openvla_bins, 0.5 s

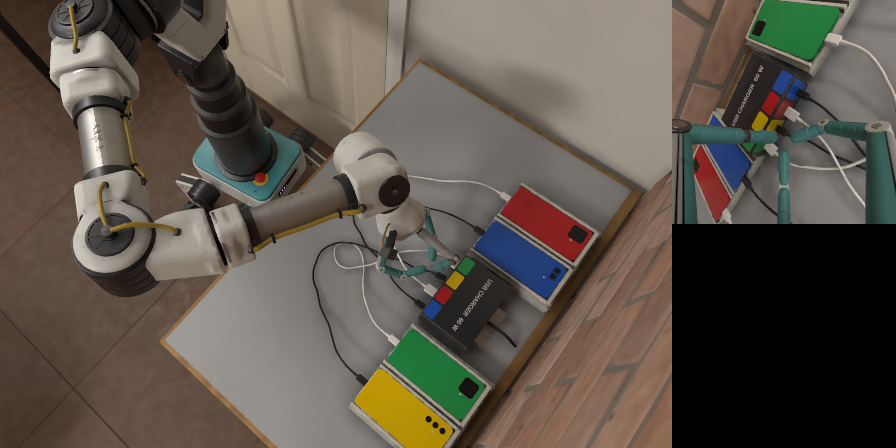R 185 90 945, 49 63 60, -59 -27 76, 20, tips 0 -16 168, 14 8 167, -14 8 168. Camera 955, -6 -36 -93

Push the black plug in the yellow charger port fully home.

135 140 143 127 130 128 30 128 128 128 128 128 128 128 128 128
